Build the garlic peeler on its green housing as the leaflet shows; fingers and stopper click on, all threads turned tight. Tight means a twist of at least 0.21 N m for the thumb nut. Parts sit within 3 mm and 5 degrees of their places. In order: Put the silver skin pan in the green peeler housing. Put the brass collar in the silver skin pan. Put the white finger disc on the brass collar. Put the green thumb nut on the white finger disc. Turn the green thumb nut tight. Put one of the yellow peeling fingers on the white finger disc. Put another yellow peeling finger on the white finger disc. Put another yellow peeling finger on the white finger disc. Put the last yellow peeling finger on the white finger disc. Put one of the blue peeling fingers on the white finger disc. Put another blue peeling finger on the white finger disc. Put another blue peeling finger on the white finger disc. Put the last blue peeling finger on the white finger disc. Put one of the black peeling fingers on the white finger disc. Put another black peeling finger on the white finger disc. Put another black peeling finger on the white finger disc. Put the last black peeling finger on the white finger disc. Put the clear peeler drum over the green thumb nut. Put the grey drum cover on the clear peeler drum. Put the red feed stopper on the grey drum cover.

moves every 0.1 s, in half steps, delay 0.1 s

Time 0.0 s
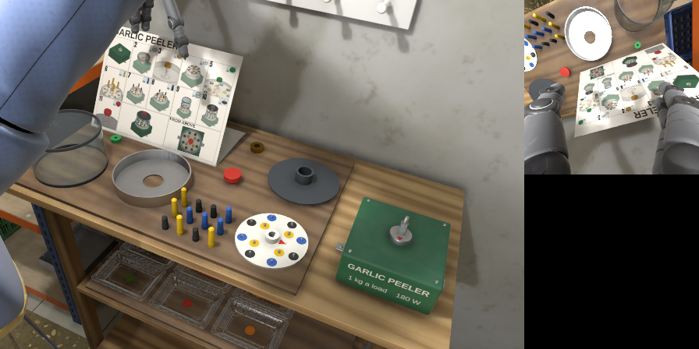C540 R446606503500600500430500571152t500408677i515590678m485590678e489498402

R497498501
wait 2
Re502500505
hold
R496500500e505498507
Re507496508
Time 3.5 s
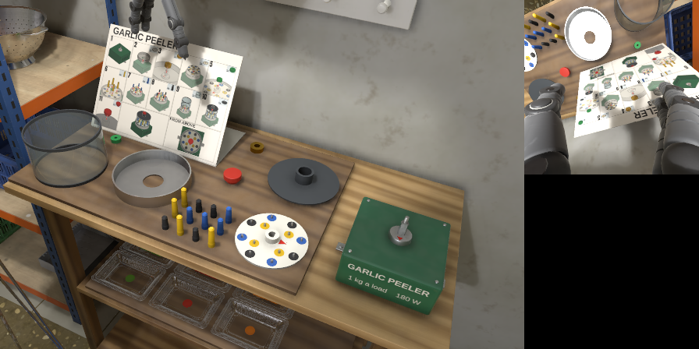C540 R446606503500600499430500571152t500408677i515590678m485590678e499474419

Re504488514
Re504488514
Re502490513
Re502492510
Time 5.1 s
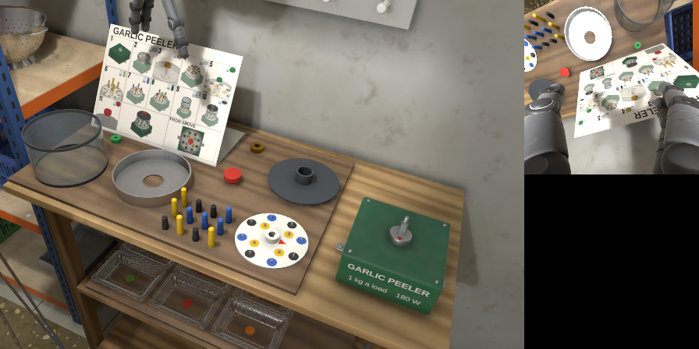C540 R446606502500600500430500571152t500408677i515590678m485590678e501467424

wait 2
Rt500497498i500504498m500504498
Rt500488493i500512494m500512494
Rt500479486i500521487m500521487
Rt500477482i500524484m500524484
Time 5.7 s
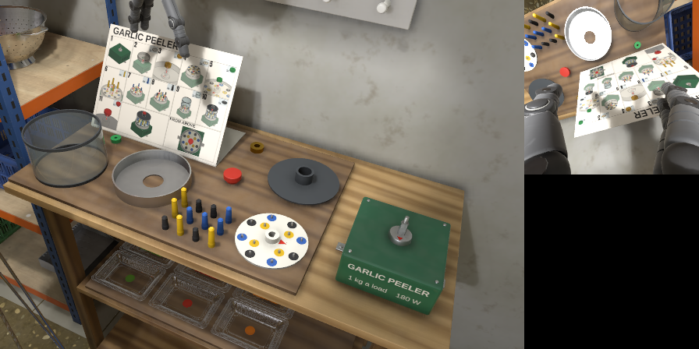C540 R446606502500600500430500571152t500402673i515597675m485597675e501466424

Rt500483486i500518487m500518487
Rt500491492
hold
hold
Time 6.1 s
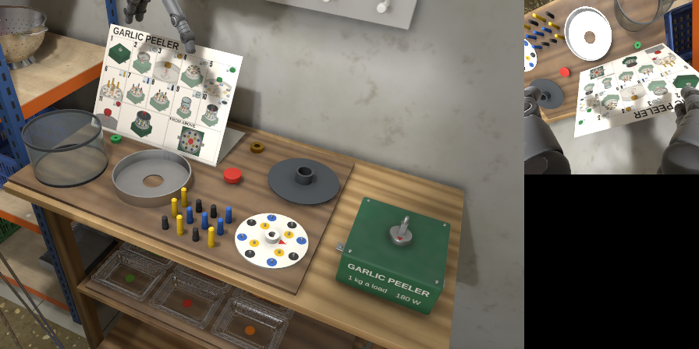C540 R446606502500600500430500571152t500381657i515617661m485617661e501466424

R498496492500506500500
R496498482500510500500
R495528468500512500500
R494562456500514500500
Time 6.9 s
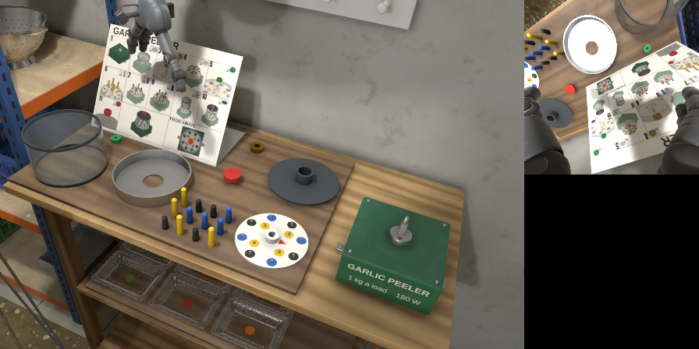C540 R446625489500600500442500582152t500381657i515618660m485618660e507478423

R493590444500514500500e523570494
R495590445500516500500e518570496
R494590447500516500500e516574495
R495592445500514500500e519580490
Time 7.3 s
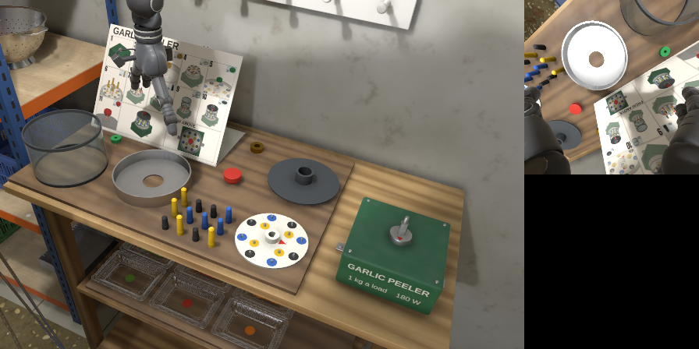C540 R445645477500600500452500588152t500381657i515618660m485618660e512493422

R494590447500512500500e514580491
R496590448501514498500
R496584457501514498500e523600474
R496574469500512500500e524600467
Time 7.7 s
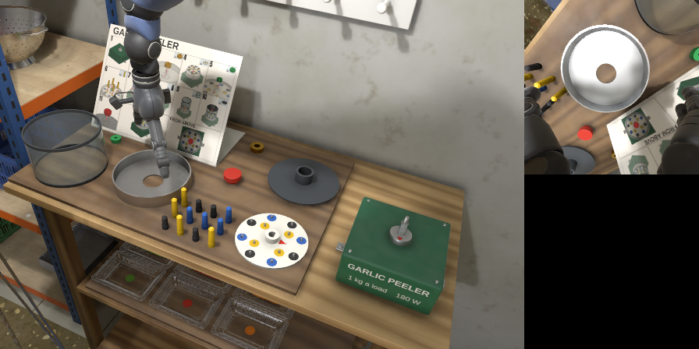C540 R444665466500600500461500592152t500381657i515618660m485618660e515510420

R499556481500508500500
R497538494501504498500
R496516500501502498500
R496502500
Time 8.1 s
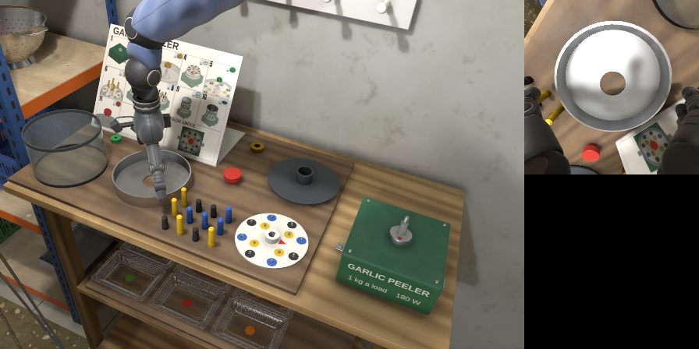C540 R444677462500600500466500594152t500381657i515618660m485618660e517526416

hold
R498498499
hold
hold
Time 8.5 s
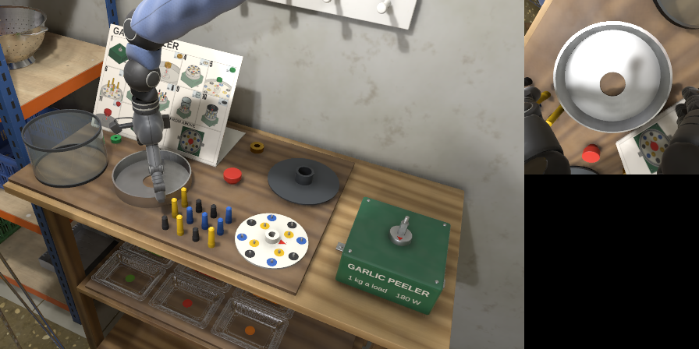C540 R444677462501600500467500594152t500381657i515618660m485618660e517526416

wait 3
R497496501
R496496500
R496496500
hold
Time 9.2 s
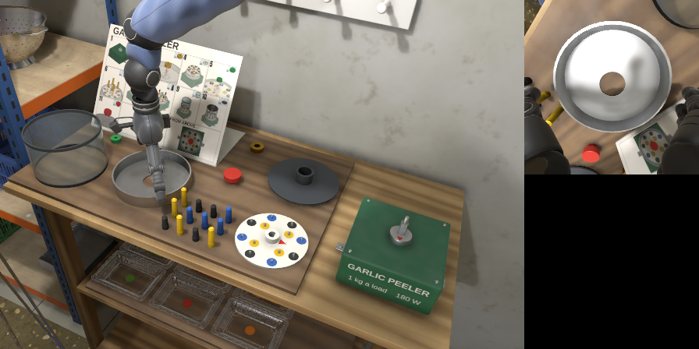C540 R444676462501600500467500594152t500381657i515618660m485618660e517526416

hold
hold
R494510499
R491524500
R492528498
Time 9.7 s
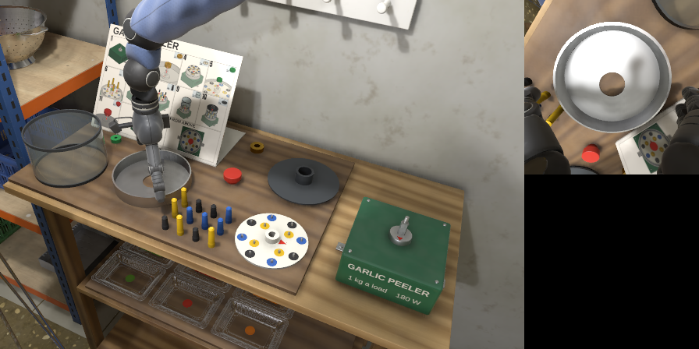C540 R444677462501600500466500594152t500381657i515618660m485618660e517527416

R495524497
R496514498
R497502501
hold
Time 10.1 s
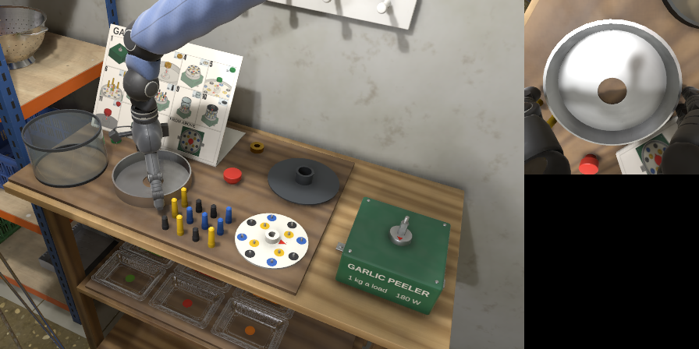C540 R443683462500600500467500594152t500381657i515618660m485618660e516532416

Rt500506505i500495503m500495503
Rt500506506i500494503m500494503
Rt500506505i500494503m500494503
Rt500506505i500495503m500495503
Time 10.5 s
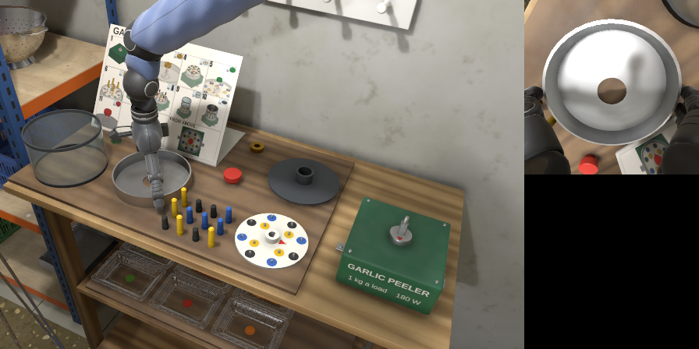C540 R443683462501600500467500594152t500385660i515615662m485615662e516531417

Rt500507505i500495504m500495504
Ri500495504m500495504
Rt500501500i500499500m500499500
Rt500506503i500495502m500495502
Rt500513507i500490505m500489505
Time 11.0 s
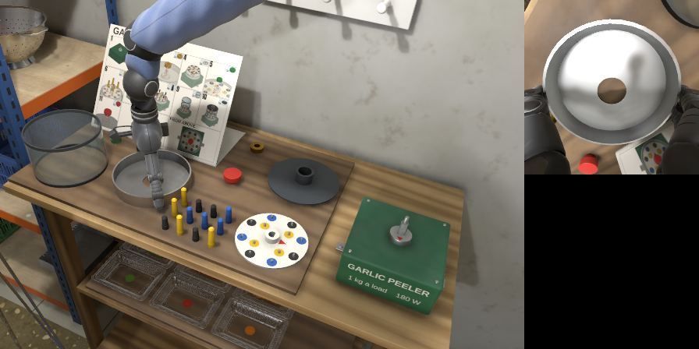C540 R443682462500600500466500594152t500390664i515610665m485610665e516531416

Rt500518510i500486508m500485508
Ri500487507
Rm500487507
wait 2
R498484499e502486501
R498464499e507468499
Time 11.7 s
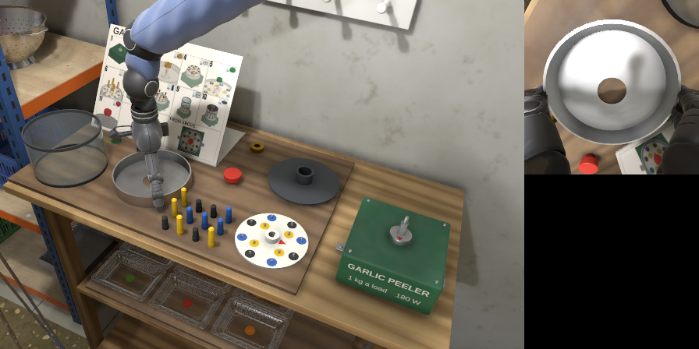C540 R443682462501600500467500594152t500392666i515608666m485608666e516531417

R503434499e516454491
R509412496e525438482
R533410486e536430467
R555420477e548432448
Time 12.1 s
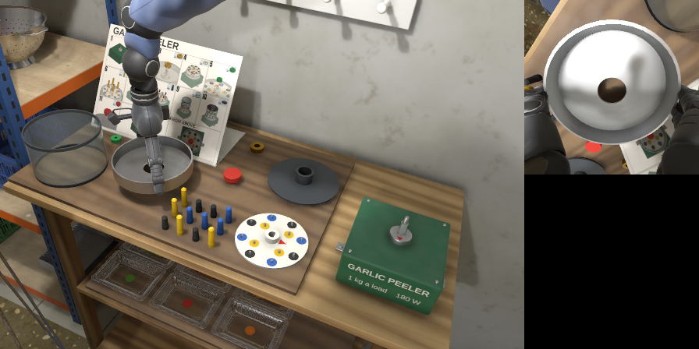C540 R445668462501600501466500594152t500392666i515608666m485608666e519522415

R575436470e555440434
R586450466e555452427
R591464465e552460419
R594472464e550466418
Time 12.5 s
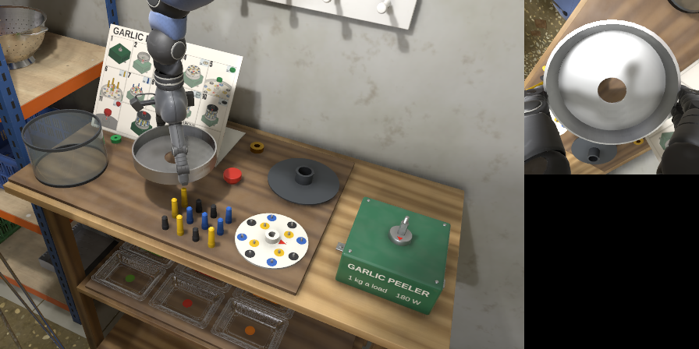C540 R462655455500600501466500594152t500392666i515608666m485608666e529508402

R595478462e548472414
R596478465e548494405
R593488461e549518395
R598484461e541504402
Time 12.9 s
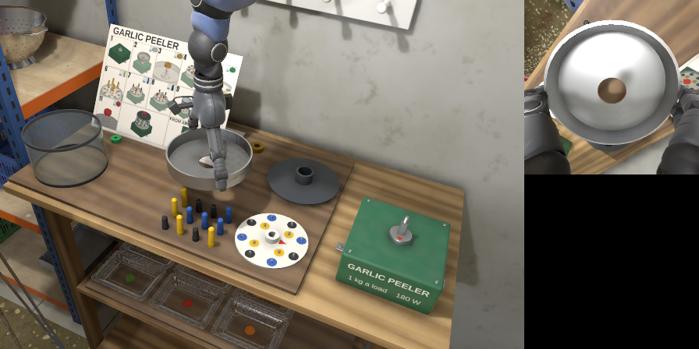C540 R483652446500600500466500594152t500392666i515608666m485608666e540503383

R597482463e532490410
R595484462e531504408
R594484464e527518401
R597482463e521506414
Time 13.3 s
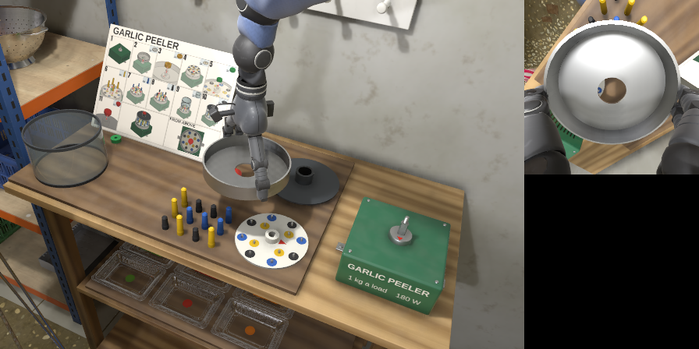C540 R505649438500600500466500594152t500392666i515608666m485608666e548504361

R596488460t500515507m500486507e515496424
R597480466e512482430
R593486461t500513507i500488506m500486507e509490437
R595486462t500508504i500494503e509510428
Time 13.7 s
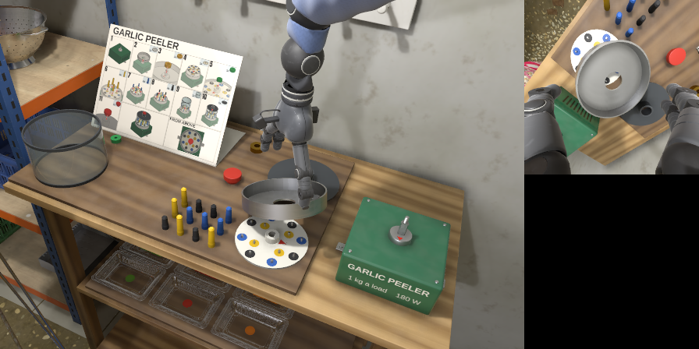C540 R527647429500600500466500594152t500406672i515598671m485596672e552503344

R597488463t500487495i500507498m500484506e508526425
R596488460t500491497i500502501m500483505e504514441
R578488469t500494498i500498503e502496462
R534492487t500504503i500499502m500491501e500500487
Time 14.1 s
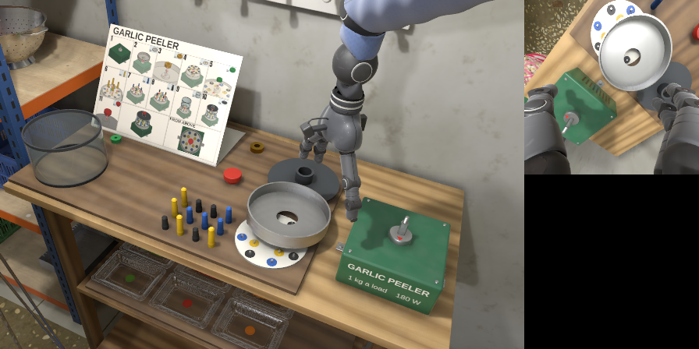C540 R548644421500600500466500594152t500398671i515600672m485581677e553504329

Rt500509506i500498502m500494501e500504500
Rt500509504i500497502m500494500
Rt500508503i500494503m500494500
Rt500506501i500494503m500495500
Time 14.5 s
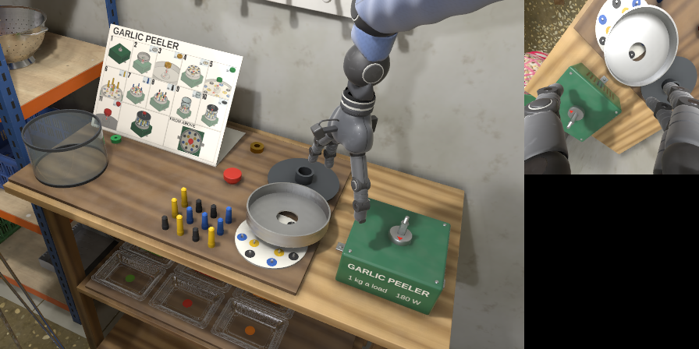C540 R550644420500600500466500594152t500408676i515596675m485573678e553504327

Rt500506500i500495502m500495500
Rt500505500i500496501m500494500
Rt500505500i500496501
Rt500504500i500494500m500494500
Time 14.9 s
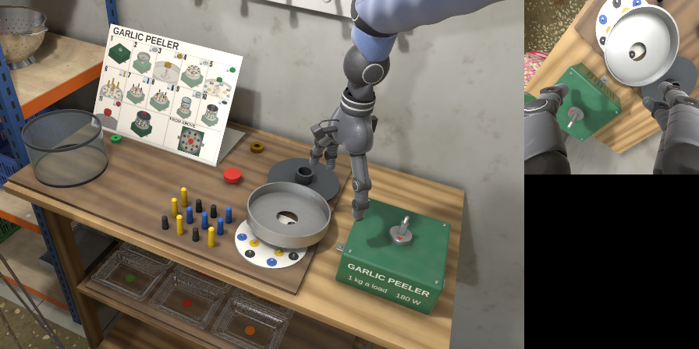C540 R551644420500600500467500594140t500415677i515590678m485566678e553504326

Rt500504500i500494500m500494500
Rt500504500i500495500m500494500
Rt500504500i500495500m500494500
Rt500504500i500495500m500494500
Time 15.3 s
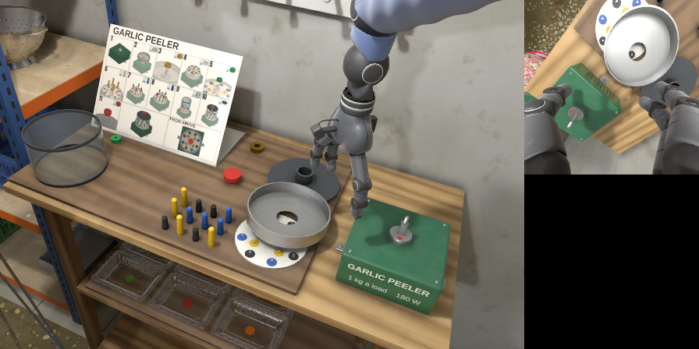C540 R550644420500600500467500594128t500420677i515583678m485560678e553504327

Rt500505500i500495500m500494500
Rt500505500i500495500m500494500
Rt500505500i500495500m500494500
Rt500505500i500495500m500495500
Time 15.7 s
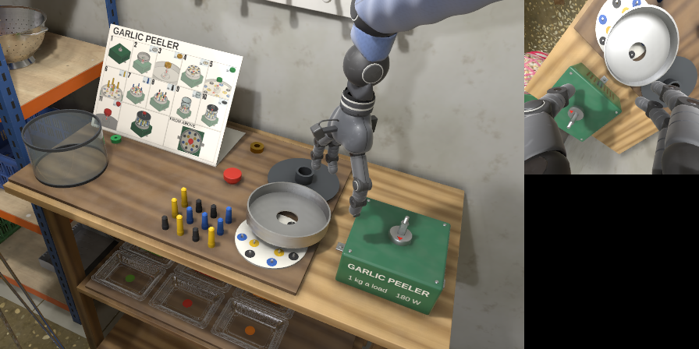C540 R550644420500600500467500594116t500426677i515576678m485553678e553504327

Rt500505500i500495500m500495500
Rt500505500i500495500m500495500
Rt500505500i500495500m500495500
Rt500505500i500495500m500495500
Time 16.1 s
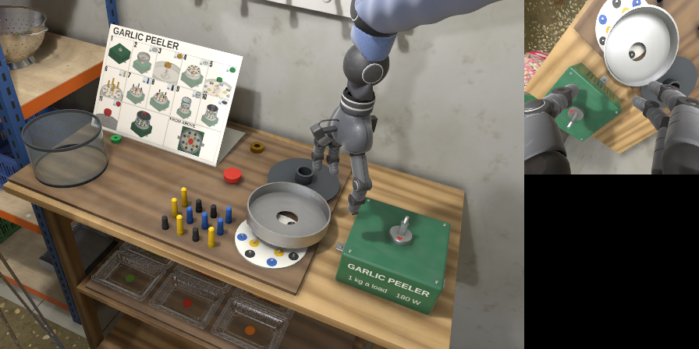C540 R550644420500600500467500594104t500432677i515570678m485547678e553504327

Rt500505500i500495500m500495500
Rt500505500i500495500m500495500
Rt500505500i500495500m500495500
Rt500505500i500495500m500495500
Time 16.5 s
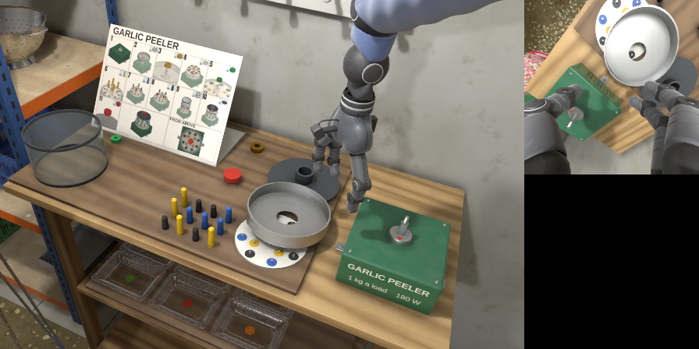C540 R550644420500600500467500594092t500438677i515564678m485542678e553504327

Rt500505500i500495500m500495500
Rt500505500i500495500m500495500
Rt500504500i500495500m500495500
Rt500504500i500495500m500495500
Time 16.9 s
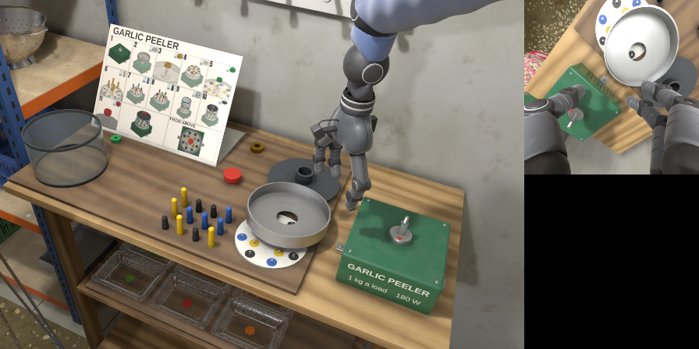C540 R550644420500600500467500594081t500444677i515559678m485536678e553504327

Rt500505500i500495500m500495500
Rt500505500i500495500m500495500
Rt500505500i500495500m500495500
Rt500505500i500495500m500496500
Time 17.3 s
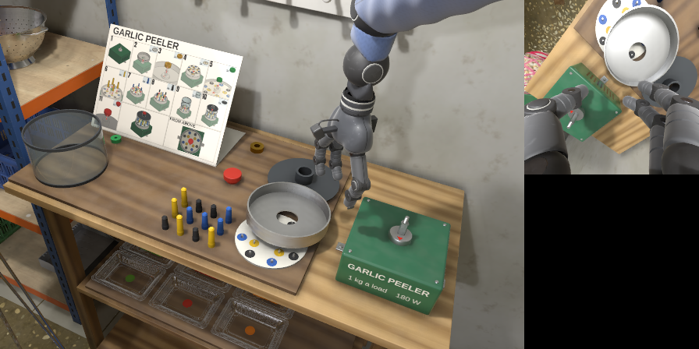C540 R550644420500600500467500594070t500449677i515553678m485530678e553504327

Rt500505500i500495500m500496500
Rt500505500i500495500m500496500
Rt500505500i500495500m500496500
Rt500505500i500495500m500496500
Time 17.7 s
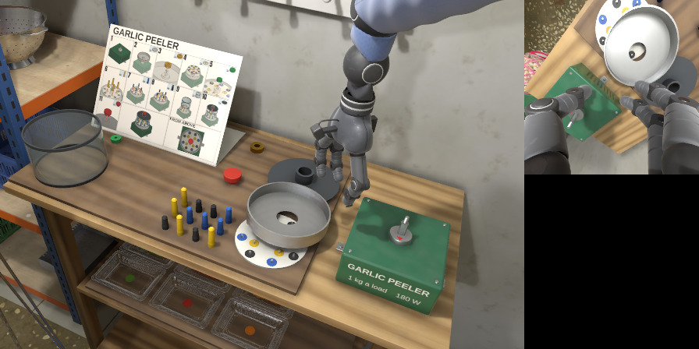C540 R550644420500600500467500594059t500455677i515548678m485526678e553504327

Rt500505500i500495500m500496500
Rt500505500i500495500m500496500
Rt500505500i500495500m500496500
Rt500506500i500495500m500496500
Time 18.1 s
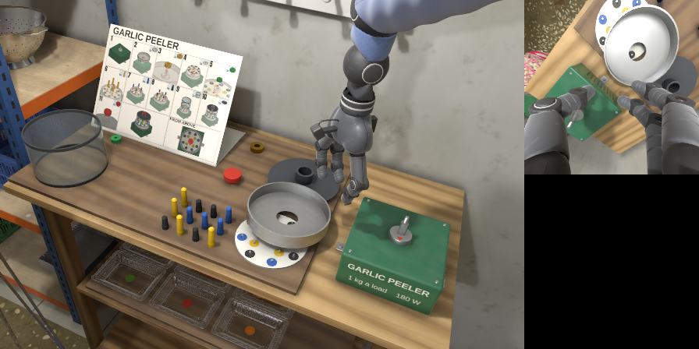C540 R550644420500600500467500594048t500461677i515542678m485521678e553504327

Rt500506500i500495500m500496500
Rt500506500i500495500m500496500
Rt500506500i500495500m500496500
Rt500506500i500495500m500496500
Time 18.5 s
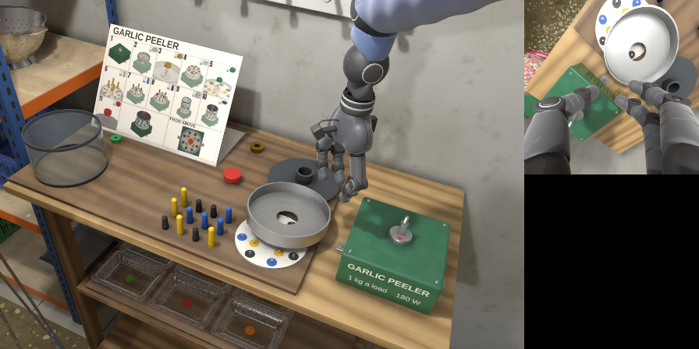C540 R550644420500600500467500594036t500468677i515536678m485517678e553504327

Rt500506500i500495500m500496500
Rt500506500i500495500m500496500
Rt500506500i500495500m500496500
Rt500506500i500495500m500495500
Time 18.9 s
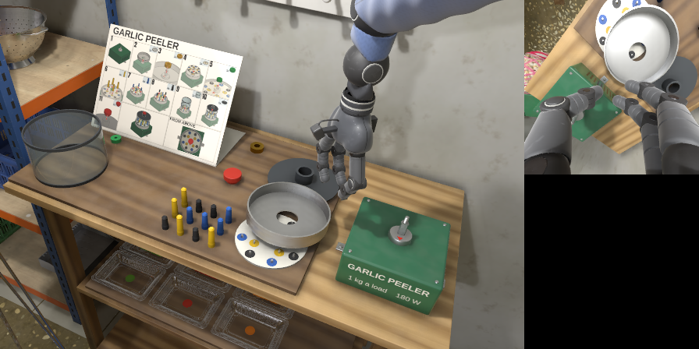C540 R550644420500600500467500594024t500475677i515531678m485512678e553504327

Rt500506500i500495500m500495500
Rt500506500i500495500
Rt500506500i500495500
Rt500506500i500495500
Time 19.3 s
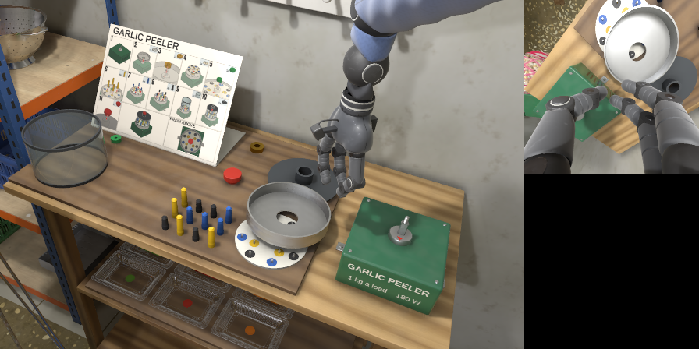C540 R550644420500600500467500594011t500482677i515525678m485507678e553504327

Rt500506500i500495500
Rt500506500i500495500
Rt500505500i500495500
Rt500490500i500501500m500513500
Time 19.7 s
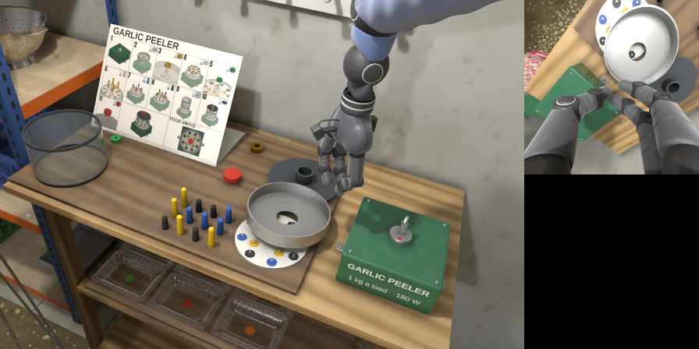C540 R550644420500600500467500594001t500489677i515519678m485507678e553504327

Rt500484499i500510500m500520500
Rt500478499i500515500m500527500
Rt500476500i500523500m500528500
Rt500472501i500528500m500530500
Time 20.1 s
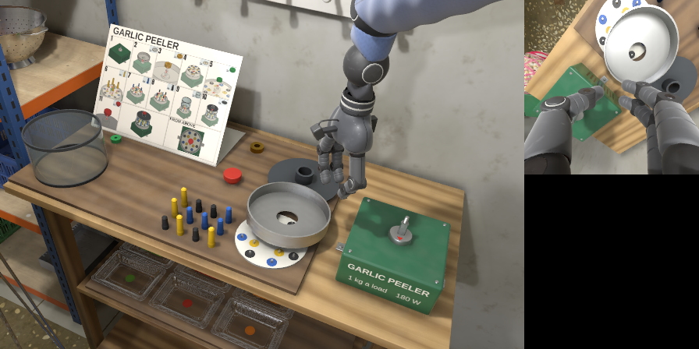C540 R550644420500600500467500594033t500472676i515529678m485528678e553504327

Rt500474501i500524501m500524501
Rt500474500i500528500m500528500
Rt500470499i500525499m500530499
Rt500468499i500529499m500526500
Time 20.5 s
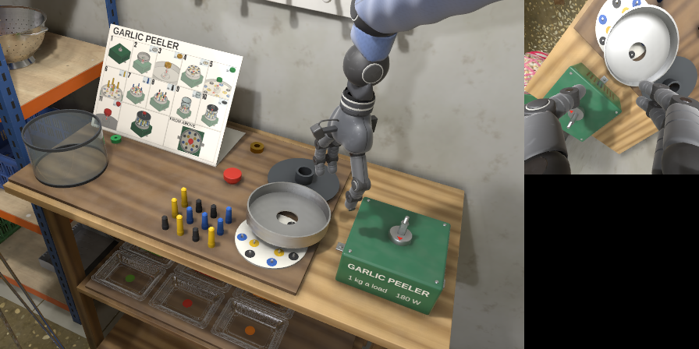C540 R550644420500600500467500594098t500440678i515560679m485561679e553504327

Rt500471498i500531496m500525498
R496496500t500472491i500531491m500525492
R486492504t500474486i500526487m500527487
R474494511t500476484i500525485m500525487
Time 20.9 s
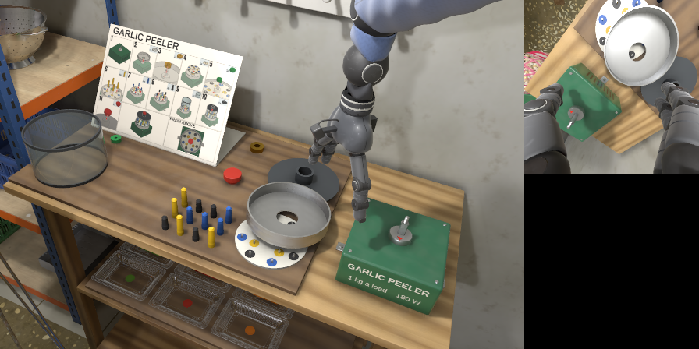C540 R550644420500600500467500594152t500403673i515597674m485594675e553504327

R455520521t500483486m500521487
R439550529i500511493
R432570534t500496496e498548560
R432576534e494550558
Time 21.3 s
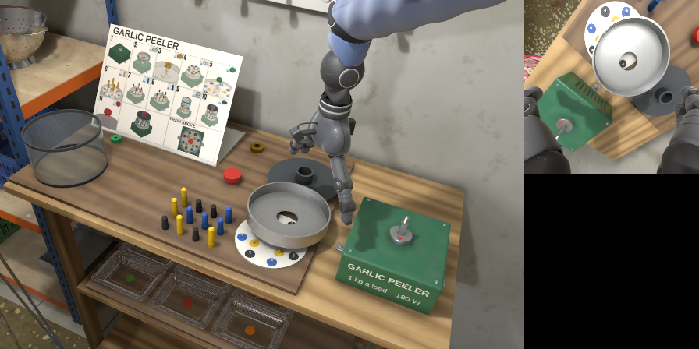C540 R540651426500600500467500594152t500382657i515618661m485617661e553508333

R440576527e492552553
R453568520502500501500
R471554512
R485534503
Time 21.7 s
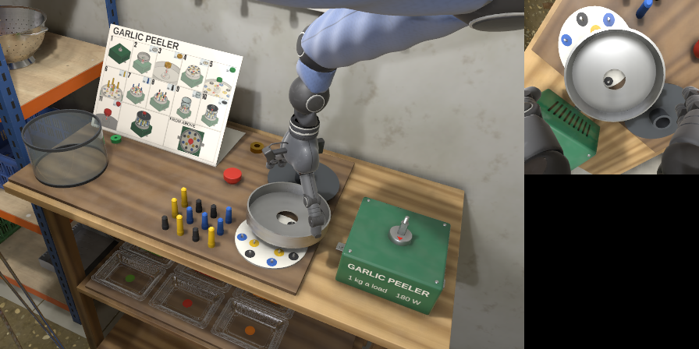C540 R529667431500600500467500594152t500381657i515618660m485618660e551518345

R495516502
hold
hold
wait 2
R498514499
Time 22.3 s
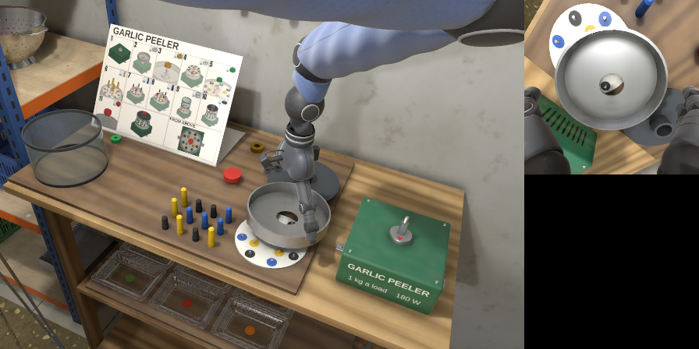C540 R528671432500600500467500594152t500381657i515618660m485618660e551522346

R498528499
R496534500
R496526503e496518512
R497516501
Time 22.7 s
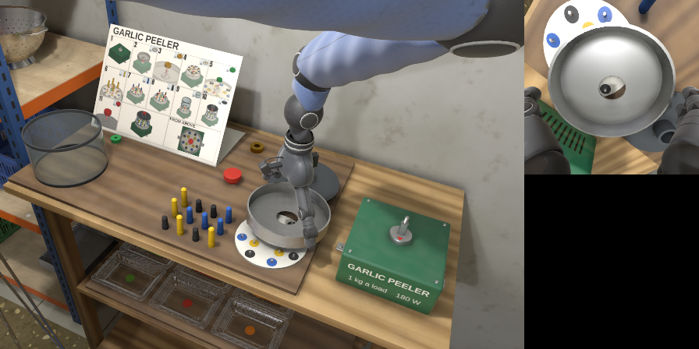C540 R528676432500600500466500594152t500381657i515618660m485618660e550525347

hold
hold
R496496498t500504504i500495502m500495502
Rt500505505i500494503m500494503
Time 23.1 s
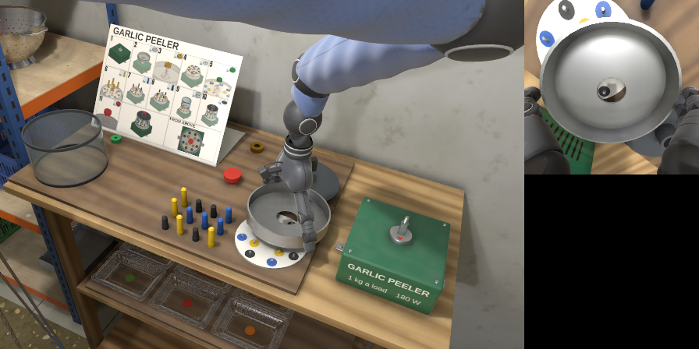C540 R528679432500600500467500594152t500381657i515618660m485618660e550526348

Rt500505505m500494503
Rt500506505i500495504m500495504
Rt500507505i500495504m500495504
Rt500507505m500495504
